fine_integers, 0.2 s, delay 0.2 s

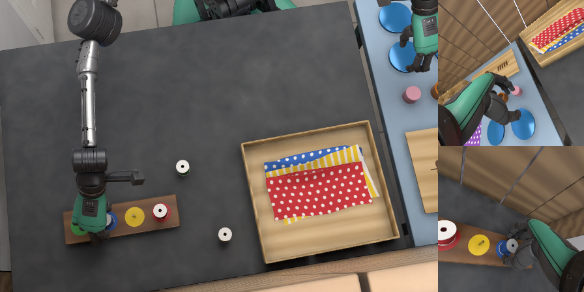R 555 -654 50, 0 0 -100, 81 -59 0, 39, tips 15 19 125, 24 73 126, 6 73 125, -10 42 57, -22 41 51. L 541 173 124, -1 0 -100, -99 17 1, 46, tips 15 -16 124, 24 -77 125, 6 -77 125, -10 -40 66, -21 -39 59. Base. Camera 793 -482 1327, -21 12 -97, 46 89 1
55456,-65416,4960,-27991,-14193,49,3918,1465,1883,12450,2368,7314,12570,607,7289,12517,-988,4249,5672,-2203,4084,5141,54145,17333,12361,20215,-23984,-102,4619,1458,-1593,12447,2405,-7712,12503,628,-7712,12496,-990,-4011,6593,-2149,-3877,5949,0,0,0

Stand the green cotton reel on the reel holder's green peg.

55383,-65370,5325,-27991,-14195,52,4656,1467,1569,12446,2368,7714,12570,606,7703,12515,-985,4034,6552,-2106,3952,5838,54143,17345,12363,20215,-23987,-104,4631,1468,-1582,12448,2402,-7714,12501,625,-7715,12492,-1030,-4032,6564,-2093,-3895,5919,5,-3,2
